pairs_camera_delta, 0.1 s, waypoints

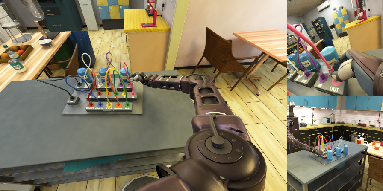R -96 -106 758, -88 31 35, 0 -75 66, 2, tips 12 29 104, 15 49 106, 5 38 53, -9 36 47, -19 35 43. Base. Head -36 49. Camera 584, 0 -66 -75

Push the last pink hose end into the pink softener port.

position x=+0 y=+0 z=+0 rotation rx=-0.1 ry=+0.0 rz=-0.4 grip=-1 thumb thumb_x=+3 thumb_y=+15 thumb_z=-5 index index_x=+1 index_y=-15 index_z=-6 middle middle_x=+0 middle_y=+0 middle_z=+0 ring ring_x=+0 ring_y=+0 ring_z=+0 little little_x=+0 little_y=+0 little_z=+0 | base forward=+0 left=+0 turn_left=+0.0 | head pan=-0.6 tilt=-0.2
